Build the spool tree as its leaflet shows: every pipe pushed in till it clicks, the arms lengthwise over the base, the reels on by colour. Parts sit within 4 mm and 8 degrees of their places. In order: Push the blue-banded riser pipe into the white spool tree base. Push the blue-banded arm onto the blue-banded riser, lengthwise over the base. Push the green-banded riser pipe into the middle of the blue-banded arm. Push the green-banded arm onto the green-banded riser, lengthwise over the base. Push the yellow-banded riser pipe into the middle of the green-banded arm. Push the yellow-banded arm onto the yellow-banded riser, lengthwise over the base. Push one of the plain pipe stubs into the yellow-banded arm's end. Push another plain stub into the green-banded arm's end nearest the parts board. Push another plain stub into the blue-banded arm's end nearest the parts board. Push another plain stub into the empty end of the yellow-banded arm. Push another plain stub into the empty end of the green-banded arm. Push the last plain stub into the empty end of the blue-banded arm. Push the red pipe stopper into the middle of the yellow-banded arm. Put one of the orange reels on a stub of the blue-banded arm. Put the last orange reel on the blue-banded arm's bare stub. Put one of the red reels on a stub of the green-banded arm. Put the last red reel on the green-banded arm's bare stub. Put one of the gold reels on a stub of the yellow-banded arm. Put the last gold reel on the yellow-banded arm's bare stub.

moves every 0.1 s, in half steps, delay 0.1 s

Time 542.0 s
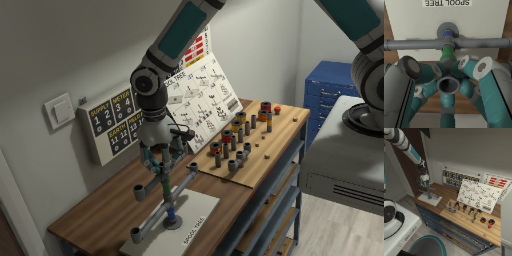C530 R467633438498600500400498492020t500483646i517495646m511515646r489514646l484494646e541501424

R506516500
R507506502
R504496502
R504488502
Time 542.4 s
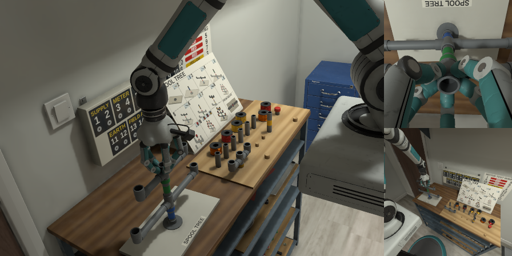C530 R467633438499600500400499492020t500483646i518495646m511515646r489514646l484494645e541501424

R504488502
R504488502
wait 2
Rt500510495i486504492m491488492r509488492l513504493
Rt500500499i499500500m500499500r500499500l501500500
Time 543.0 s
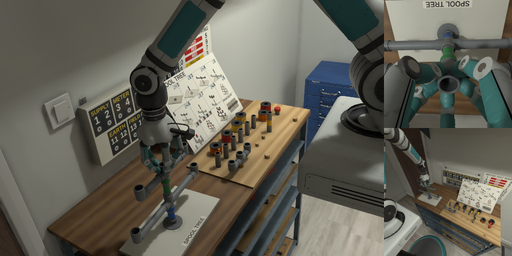C530 R467633438500600500400499492021t500482646i518495647m512515647r488515646l483494646e542501424

Rt500499500i501500500m500501500r500501500l499500500
Rr500500499
Rt500500499i500500499m500500499r500500499l500500499
Rt500499499i500500499m500500499r500500499l499500499
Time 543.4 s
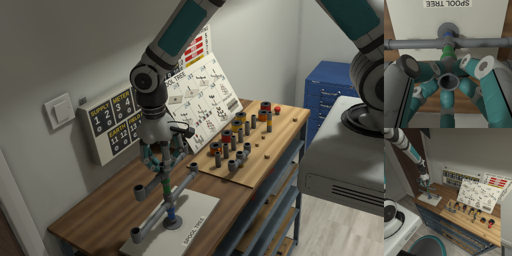C530 R467632438499600500400499492025t500480646i520494647m513517647r487516647l482494646e542500424

Rt500496499i503499499m502502499r498503499l496499499
Rt500496500m502503499
Rt500498501m502502500l498499500
Rt500499500m500501500
Rr500501501l499500501
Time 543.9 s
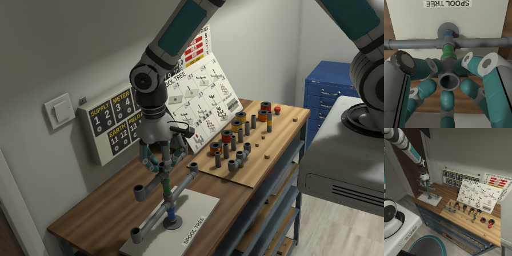C530 R467632438499600500400499492032t500476646i523493646m514520646r485520647l478493646e542500424

Rt500499500l499500501
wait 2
R503484500t500497500i502499500m501502500r499502500l497499500
R504468502
R514460503
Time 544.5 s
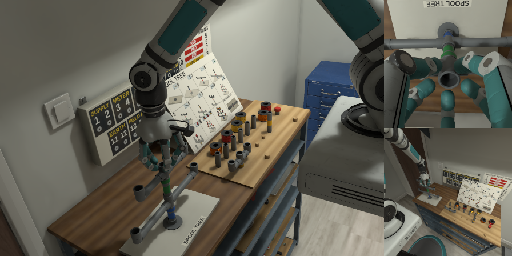C530 R467628438499600500400499492036t500474646i524493646m515521646r485521647l476492646e544499424

R528464506
R550478516
R574494526
R588504541
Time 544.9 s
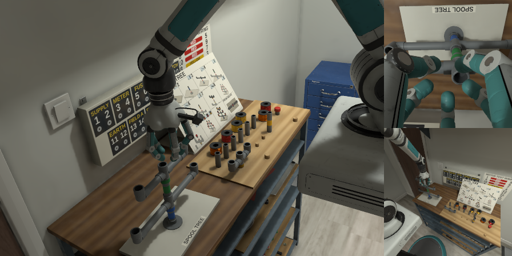C530 R477624441499600500400499491037t500473646i525492646m515521646r484521647l475492646e553494424

R590508555
R586512568
R580514573
R574514579
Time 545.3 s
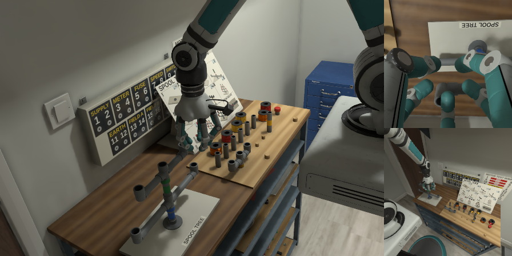C530 R496627455499600499400499492037t500473646i525492646m515521646r484521647l475492646e562491428

R570514583
R567514588
R562514590
R561516591501498499500
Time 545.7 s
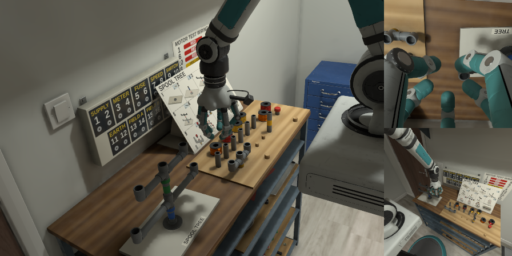C530 R510630474499600499400499491037t500473646i525492646m515521646r484521647l475492646e565491435

R561516591
R561516591
R558516591
R558516591
